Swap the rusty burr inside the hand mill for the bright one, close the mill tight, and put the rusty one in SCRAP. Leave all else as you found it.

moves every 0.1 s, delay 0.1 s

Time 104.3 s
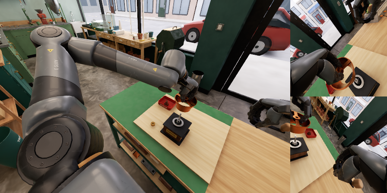C541 R605582312500600500526500597017t517531622i525566623m506563622r486543557e621543202 L549588346500600501413500451015t517468623i525435624m506437623r487458557e437525335

L499519501
L499510500
hold
L500499499
hold
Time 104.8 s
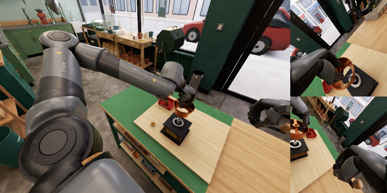C541 R605582312500600500526500597017t518531622i525566623m506563622r486543557e622543202 L549597345500600500413500451015t517468623i525436624m506437623r487458557e439528336

Rt505536482m500484492 L500500500
L499506500
L499513500t503487496r500499499
L499520500
L499525500
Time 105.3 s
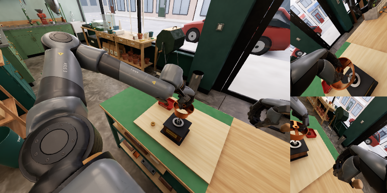C541 R605582312500600500526500597017t517531622i525565623m506563622r486543557e622543202 L549600345500600500413500451015t517468623i525435624m506437623r486458557e439529336

L499523500
L500516500
L500507499
hold
hold
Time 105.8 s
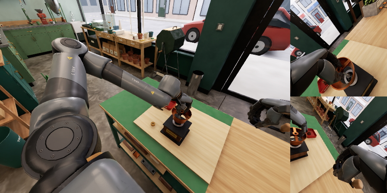C541 R605582312500600500526500597017t517531622i525565623m506563622r486543557e622543202 L549610345500600500413500451015t518468623i525435624m506438623r486457556e441533338

hold
L500502500
L499506500
L499508500
L500509500t501487495e504500501
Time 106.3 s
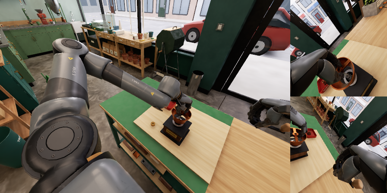C541 R605582312500600500526500597017t517531622i525565623m506563622r486543557e622543202 L549612345500600500413500451015t518468623i525435624m506438623r486457556e441534339

L500509499e505500501
L500507499e502503502
hold
L499501500
hold
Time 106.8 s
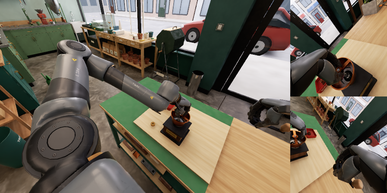C541 R605583312500600500526500597017t517531622i525565623m506563622r486543557e621543202 L549616345500600500413500451015t517468623i525435624m506438623r486457556e443535340

hold
L500506499
L500514499
L500516500
L500512500
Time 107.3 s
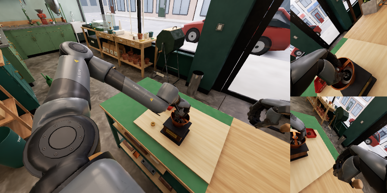C541 R605583312500600500526500597017t517531622i525565623m506563622r486543557e622543202 L549620345500600500413500451015t517468623i525435624m506438623r486457556e444537340

L499506499
hold
hold
L500500500
Lt500490497i500506498m500504499
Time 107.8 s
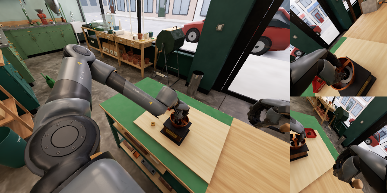C541 R605583312500600500526500597017t517531622i525565623m506563622r486543557e622543202 L549623345500600500413500451015t517468623i525436624m506438623r486457556e444539341

Lt500497499i500502499m500501499
Lt500501500i500499500m500499500
Lt500501500i500499500
Lt500501500i500498500m500498500
Lt500502500i500497500m500497500
Lt500506500i501494500m500493500r500501502
Lt500510501i501492501m500490501r500501505
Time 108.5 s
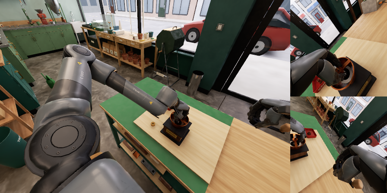C541 R605583312500600500526500597017t517531622i525565623m506563622r486543557e622543202 L549623345500600500413500451021t517471623i525432624m506435623r486457556e444539341

L500500500r500501505
Lt500506500i500496500m500495501r500501505
Lt500503500r500501505
Lr500501505
R499500501 L500499500m500499500
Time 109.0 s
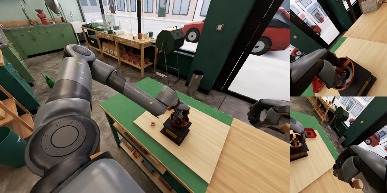C541 R605583312500600500526500597017t517531622i525565623m506563622r486543557e622543202 L549623345500600500413500451039t517481623i526425625m506425624r487459564e444539341

R493501504 L500492500
R485502509499500499500 L500484500
R475504515499501498500 L499475499
R466506522499501497500 L498468500500501500500
R460507525498501496500t504536483 L495467506500503500500
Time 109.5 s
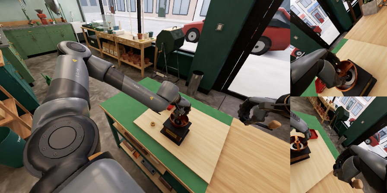C541 R597584317502600499526500596017t517531622i525565623m506563622r486543557e621544209 L549615345500600500413500451041t517482624i526425625m506425624r487459566e442536340

R458508526498501496500 L490469512500505500500
R457508527499500497500 L483476522500510500500
R458507526499500497500 L476486530500515501500
R458507526499501496500 L473490534500517501500
R458508527499501496500 L472490534500517500500
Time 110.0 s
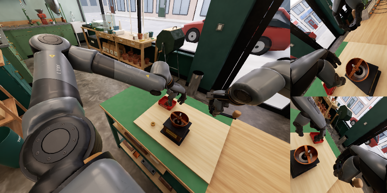C541 R574589331508600495528502596017t516531622i525565623m506563623r486543557e615543233 L540602357500600500405500468041t517482624i526425625m506425624r487459566e433529333

R459508527499500497500 L473490534501516500500
R460508525499500497500 L473490533501516501500
R463512523499501497500t506535483i498478490m500485492 L473490533500517501500
R468514520500501497500 L474490533500518500500
R482516511 L476494531500517500500e509499505
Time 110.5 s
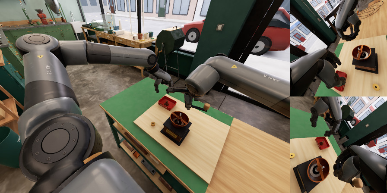C541 R552595345514599492529503596017t516531622i525565623m506563623r486543557e598543255 L525596376500600500400500499041t517482624i526425625m506425624r487459566e428529330

R495516503t507536483m500484492 L479498527500514501500
R501510499t507537481i498477490 L488505516500509501500
L495512506500504500500
L498509501
hold
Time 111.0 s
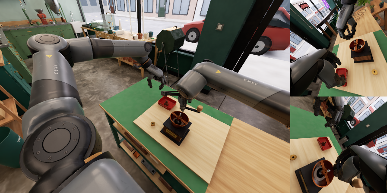C541 R549600347515599493530502596017t516531622i525565623m506563623r486543557e593545259 L517598386500600500401500517041t517482624i526425625m506425624r487459566e432529333

R499500500
L500500500
hold
R501499499
R500503498
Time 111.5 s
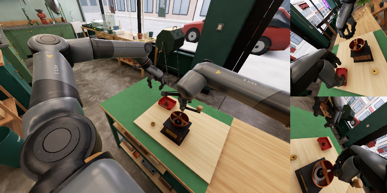C541 R549600347515599493529502596017t516531622i525565623m506563623r486543557e594545259 L517599386500600500401500517041t517482624i526425625m506425624r487459566e432529333

R500511497501500501500
R500517496
R501519497501500501500
R501515498
R500506499501500500500t507538481m500483491
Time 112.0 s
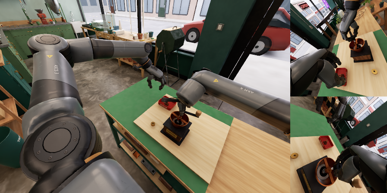C541 R549608346513599494529502596017t516531622i525565623m506563623r486543557e595548258 L517599386500600500401500517041t517482624i526425625m506425624r487459566e432529333

hold
hold
hold
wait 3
R500499499t508537482m500484492
hold
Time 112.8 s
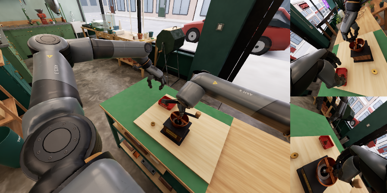C541 R549609346513599495529501596017t516531622i525565623m506563623r486543557e596549258 L517599386500600500401500517041t517482624i526425625m506425624r487459566e432529333

hold
hold
R500502501
R500506501
R500509500
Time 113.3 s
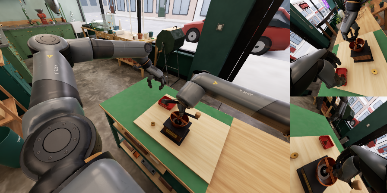C541 R549609346513599495529501596017t518530623i525565623m506562622r486543557e596549258 L517599386500600500401500517041t517482624i526425625m506425624r487459566e432529333

R500509500
R500509500
R500508499t505537482i498477491m500485492
hold
R500501500
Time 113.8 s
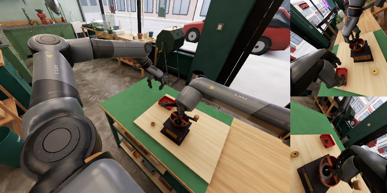C541 R550614346513599495529501596017t518530623i525565623m506562622r486543557e595551258 L517599386500600500401500517041t517482624i526425625m506425624r487459566e432529333

hold
hold
R500502500t505536483i498478491m500486493 L500505495500498500500
R500506500 L499512491500495500500
R500507499 L497521485500491501500
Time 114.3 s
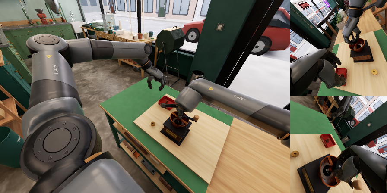C541 R549615346513599495529501596017t518530622i525565623m506562622r486543557e595551258 L517600384500600500401500515041t517482624i526425625m506425624r487459566e432529333

R500506499 L497529480500487500500
L497533476500485500500
R500501500 L496534475500484500500
L496534476500485500500
L497533477500485499500
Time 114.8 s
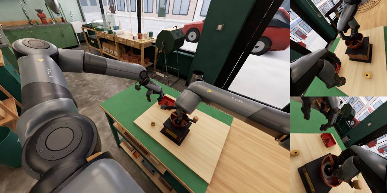C541 R550618346513599495530501596017t517530622i525565623m506562623r486543557e595553258 L515617373499600500401499488041t517482624i526425625m506425624r487459566e424531328

L498530479501486499500
L498527480500488500500
L498526481500489500500
L498529483500489500500
L498532485500490499500
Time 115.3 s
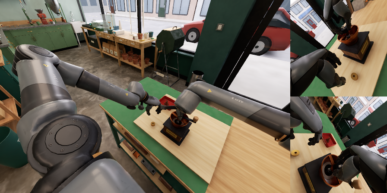C541 R550618346513599495529501596017t517530622i525565623m506562623r486543557e595553258 L514633361499600500406499465041t517482624i526425625m506425624r487459566e421535327

L499527491500494499500
L500519496
L501509500
hold
hold
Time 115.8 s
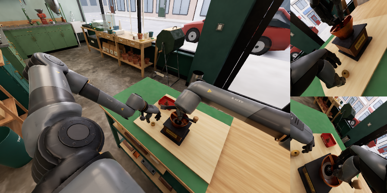C541 R550618346513599495529501596017t517530622i525565623m506562623r486543557e595553258 L514644358500600500409500458041t517482624i526425625m506425624r487459566e423542330

hold
hold
Rt503527489i499483494m500489495 L501505501
Rt501510497i500494498m500496498 L501512501
Rt500499500i500501500m500501500 L501518500
Rt500499500i500501500m500501500 L502521500
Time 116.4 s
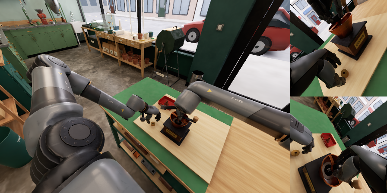C541 R550618346513599495529501596019t517529623i525566623m506563623r486543557e595553259 L514648358500600500409500458041t517482624i526425625m506425624r487459566e423544331

Rt500499500i500502500m500502500 L501519500
Rt500499500i500502500m500502500 L501514499
Rt500494500i501506500m500506500r500499501 L500507499
Rt500488500i501510501m500509501r500499505
Rt500491500i501508501r500497507 L500500500
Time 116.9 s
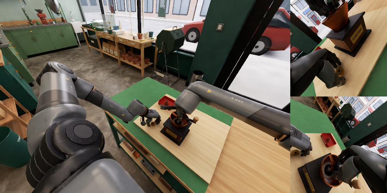C541 R550618346513599495529501596028t517525623i526571623m506568623r486542557e595553258 L514655358500600500409500458041t517482624i526425625m506425624r487459566e425550333

Rt500495501i500504501m500505501r500498507
Ri500499501r500499505
Rm500502501
Rr500500502 Lt500494500i500505500m500505500
Lt500490500i499511500m500511500
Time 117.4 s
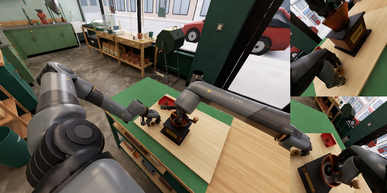C541 R550618346513599495529501596042t517517624i526576625m506575624r487540566e595553258 L514655358500600500409500458041t517482624i526425625m506425624r487459566e425550333

Lt500496500i500502500m500502500
Li500501500m500501500
Lt500497500i500503500m500503500
Lt500494499i500505499m500505499
Lt501488497i499507498m500507498r500500497
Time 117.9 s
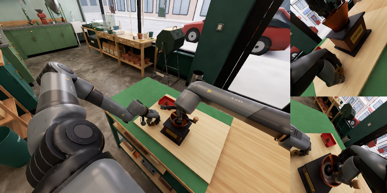C541 R550618346513599495529501596042t517518624i526575625m506576625r487540567e595553258 L514655358500600500409500458026t517475624i525432625m506432625r487459566e425550333

Lt500499500i500501500m500501500r500500501
Lt501494499i500503500m500503500r500501500
Lt501487497i499507499m500506498r500500498
Lt502482495i499509498m500508497
Lr500500497
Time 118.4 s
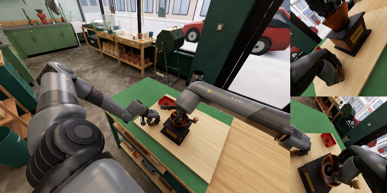C541 R550618346513599495529501596042t517518624i526575625m506576625r487540567e595553258 L514655358500600500409500458022t517472623i525433625m506434624r487460564e425550333

R500495500 L500495500t501483495i499510497m500509497r500500497
R500487500 L500486500
R501477498 L503474499r500500497
R504467497 L507461497r500500497
R514465491500499501500 L511453495
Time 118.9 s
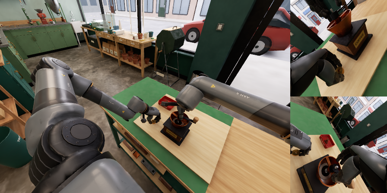C541 R550610346513599495530501596042t517518624i526575625m506576625r487540567e596550258 L515647358500600500409500458021t516472623i525434624m506435624r487460560e424546331

R529472482500499502500 L514450493
R538478476501500503500e531496466 L518450492t502483495r500499498
R542480474501500503500 L521451491
R542480474500499503500 L525453490
R540479475500499503500 L528456489r500498499
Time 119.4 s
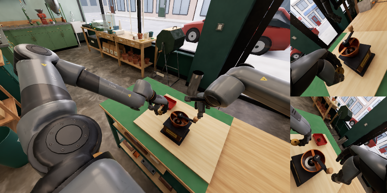C541 R567595335509600497528500596042t517518624i526575625m506576625r487540567e608544243 L524619354500600500409500458021t517472623i525434624m506435624r487459557e421535327

R540480475501499503500 L532461487
R541479475501499503500 L537464486
R541480474500500503500 L540468486
R541480475500500503500 L539474486
R540481476500499503500 L529487489e525494512
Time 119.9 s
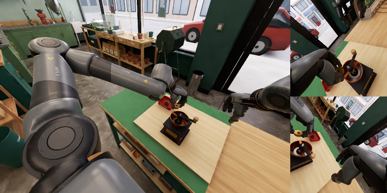C541 R590584321504600499527500596042t517518624i526575625m506576625r487540567e619541219 L544600347500600500409500458021t517472623i525434624m506435624r486457556e431531333

R537484477501499503500 L513505495e514500507
R529493481 L502512500e505505504
R515506490500500501500 L498508500e500503501
R505511497
R502507500
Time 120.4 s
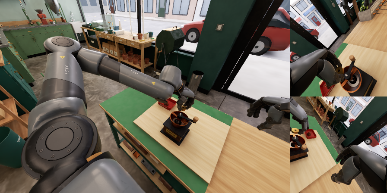C541 R605581312500600500526500597042t517518624i526575625m506576625r487540567e621541203 L549601345500600500409500458021t517472623i525434624m506435624r486457556e439532337

R501502500
hold
hold
hold
hold
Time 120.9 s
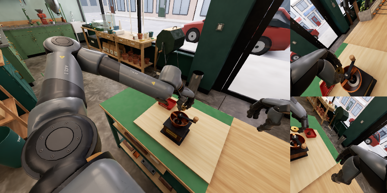C541 R605582312500600500526500597042t517518624i526575625m506576625r487540567e621542202 L549601345500600500409500458021t517472623i525434624m506435624r486457556e439532337

R499500500
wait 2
L500507500502500500500
L501515501503500499500
L501518501
L500517501501500500500
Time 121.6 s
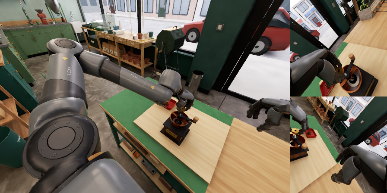C541 R605582312500600500526500597042t517518624i526575625m506576625r487540567e621542202 L550605345501600502409502458021t517472623i525434624m506435624r486457556e439533338

L500510500
hold
L500500500
hold
hold
hold
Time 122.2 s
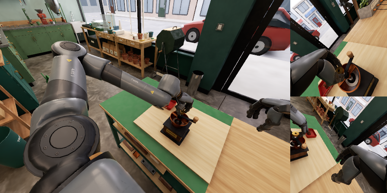C541 R605582312500600500526500597042t517518624i526575625m506576625r487540567e621542202 L550609346500600503409502458021t517472623i525434624m506435624r486457556e440535339

L499503499
L499506499
L499507499498500500500
L500507500497500500500
L500505501498500500500
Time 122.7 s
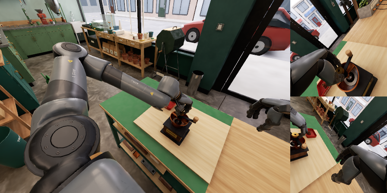C541 R605582312500600500526500597042t517518624i526575625m506576625r487540567e621542202 L549612345500600501409501458021t517472623i525434624m506435624r486457556e440536339

L500501500
hold
hold
L500501499500514501500t503478493i499511497m500511496e500493499
L500501499500528501500t503476492i499512496m500511495
L500501500500532500500
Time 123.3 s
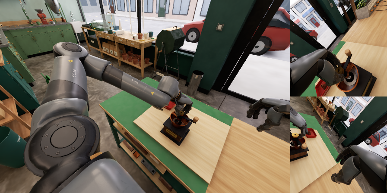C541 R605582312500600500526500597042t517518624i526575625m506576625r487540567e621542202 L550613345500600500406500466021t517472623i525434624m506435624r486457556e440535339

L500501500500532500500
L500501500500532500500
L500501500500531500500
L500501499500533501500e512517508
L500501499501541501500e517527511
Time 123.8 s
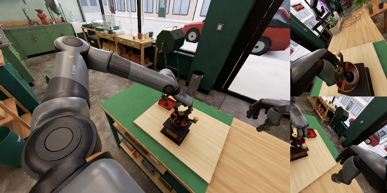C541 R605582312500600500526500597042t517518624i526575625m506576625r487540567e622542202 L549613346500600500403500525021t517472623i525435624m506435624r486457556e445532340

L500501498500544500500
L500500498499529500500t503478492i499511497m500510496
L500500498499511500500
hold
hold
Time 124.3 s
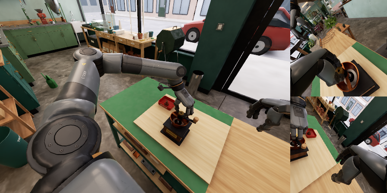C541 R605582312500600500526500597042t517518624i526575625m506576625r487540567e621542202 L549613345501600500431501572021t518472623i525435624m506436624r486457556e452541343

L500500498500498501500t501482495i499508498m500507498
L500500498500495501500t500494499i500503499m500502499
L500499498500491501500t500501500i500499500m500499500
L500499498500485500500m500499500
L500500499501475500500t501501500i500497500m500498500e484488494
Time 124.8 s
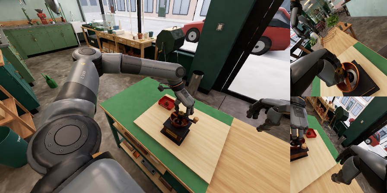C541 R605582312500600500526500597042t517518624i526575625m506576625r487540567e622542202 L550613345500600499426500567023t516475623i525435624m506435624r486457556e451541343

L499500500501466501500t501501500i500497500m500497500
L499500500500463500500t501503500i500495500m500495500r500501502e482484491
L500499499500465499500m500495500r500501505
L500499499500467499500r500501505
L500500499500468500500i500498500r500501505
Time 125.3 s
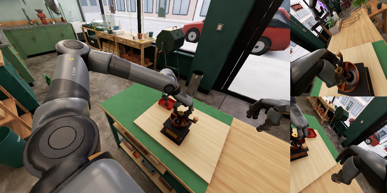C541 R605582312500600500526500597042t517518624i526575625m506576625r487540567e622542202 L550613346499600500401499514032t517478623i526429624m506430624r487458558e443534340

L500501499500466500500r500501505e496503499
L501500500500463499500r500501505
L502499500500461499500
L501499500500455499500r500501502
L501500501500449499500
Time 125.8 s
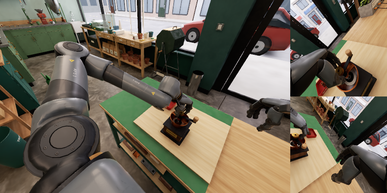C541 R605582312500600500526500597042t517518624i526575625m506576625r487540567e622541202 L550612345499600500414499449035t517479623i526427624m506428624r487459566e442536340

L501500501500446499500e541507512
L501500500500446500500
L500500500500446501500
L500500500499446501500e550508503
L500500500499445501500e549506499
